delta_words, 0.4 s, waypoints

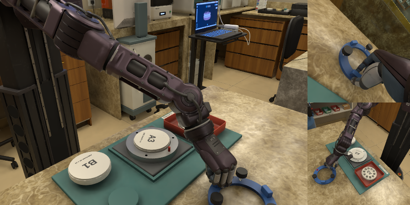R 143 406 410, 0 100 0, 71 0 -70, 4, tips 12 26 104, 13 50 106, 5 37 63, -8 33 56, -18 33 50. Base. Camera 427, 0 45 89, 100 0 0

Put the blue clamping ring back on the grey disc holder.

R right 0 close 4t502516495i503483493m500500497r500500497l500500498 B500500500
